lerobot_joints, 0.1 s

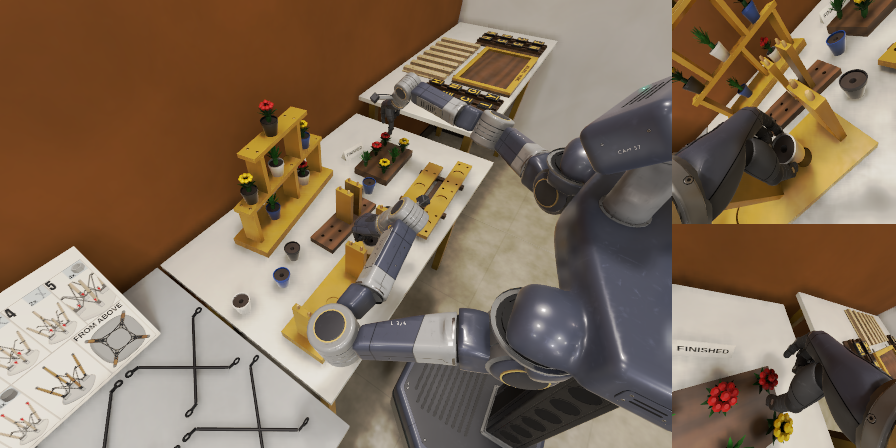R joints 41 85 -69 29 49 -64 35, 678 -547 119, -1 0 -100, 71 -71 -1, 44, tips 15 6 124, 15 87 126, 6 44 74, -10 40 66, -21 39 59. L joints 18 74 -85 106 41 -86 70, 460 -24 91, 0 0 -100, -97 26 0, 25, tips 15 -19 124, 15 -73 125, 6 -45 63, -10 -42 56, -22 -42 51. Torso joints 432. Base. Camera 202 530 846, 37 -55 -74, -84 -54 -2
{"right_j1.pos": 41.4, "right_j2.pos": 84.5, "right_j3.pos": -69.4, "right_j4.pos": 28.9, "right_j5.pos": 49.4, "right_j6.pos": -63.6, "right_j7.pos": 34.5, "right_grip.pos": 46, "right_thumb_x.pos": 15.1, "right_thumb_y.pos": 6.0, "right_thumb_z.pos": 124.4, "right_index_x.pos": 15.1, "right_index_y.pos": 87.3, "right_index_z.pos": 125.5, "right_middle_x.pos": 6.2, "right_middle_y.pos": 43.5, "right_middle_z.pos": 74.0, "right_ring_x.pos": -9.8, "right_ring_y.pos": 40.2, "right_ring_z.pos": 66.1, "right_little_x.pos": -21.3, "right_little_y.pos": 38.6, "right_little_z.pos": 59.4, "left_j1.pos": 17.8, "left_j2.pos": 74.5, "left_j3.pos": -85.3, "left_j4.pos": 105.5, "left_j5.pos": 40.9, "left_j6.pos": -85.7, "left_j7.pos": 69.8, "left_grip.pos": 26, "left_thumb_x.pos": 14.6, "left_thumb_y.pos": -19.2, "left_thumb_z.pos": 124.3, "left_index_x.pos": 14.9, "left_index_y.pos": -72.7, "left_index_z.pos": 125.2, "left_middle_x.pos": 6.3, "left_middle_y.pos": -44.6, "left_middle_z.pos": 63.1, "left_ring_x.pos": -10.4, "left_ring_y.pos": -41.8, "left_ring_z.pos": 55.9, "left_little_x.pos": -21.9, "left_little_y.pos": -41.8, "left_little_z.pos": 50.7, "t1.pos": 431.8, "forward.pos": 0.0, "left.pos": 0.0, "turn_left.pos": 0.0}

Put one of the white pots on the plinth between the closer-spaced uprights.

{"right_j1.pos": 41.6, "right_j2.pos": 83.9, "right_j3.pos": -69.5, "right_j4.pos": 29.6, "right_j5.pos": 48.9, "right_j6.pos": -63.2, "right_j7.pos": 35.1, "right_grip.pos": 47, "right_thumb_x.pos": 15.1, "right_thumb_y.pos": 5.4, "right_thumb_z.pos": 124.4, "right_index_x.pos": 15.1, "right_index_y.pos": 87.4, "right_index_z.pos": 125.5, "right_middle_x.pos": 6.2, "right_middle_y.pos": 43.8, "right_middle_z.pos": 73.3, "right_ring_x.pos": -9.9, "right_ring_y.pos": 40.2, "right_ring_z.pos": 65.9, "right_little_x.pos": -20.6, "right_little_y.pos": 38.8, "right_little_z.pos": 59.0, "left_j1.pos": 17.7, "left_j2.pos": 74.6, "left_j3.pos": -85.1, "left_j4.pos": 105.5, "left_j5.pos": 41.0, "left_j6.pos": -85.8, "left_j7.pos": 69.8, "left_grip.pos": 10, "left_thumb_x.pos": 14.9, "left_thumb_y.pos": -31.4, "left_thumb_z.pos": 122.4, "left_index_x.pos": 16.1, "left_index_y.pos": -61.8, "left_index_z.pos": 123.2, "left_middle_x.pos": 6.3, "left_middle_y.pos": -44.7, "left_middle_z.pos": 63.0, "left_ring_x.pos": -10.1, "left_ring_y.pos": -41.7, "left_ring_z.pos": 56.4, "left_little_x.pos": -21.5, "left_little_y.pos": -41.8, "left_little_z.pos": 50.5, "t1.pos": 431.8, "forward.pos": 0.0, "left.pos": 0.1, "turn_left.pos": 0.0}
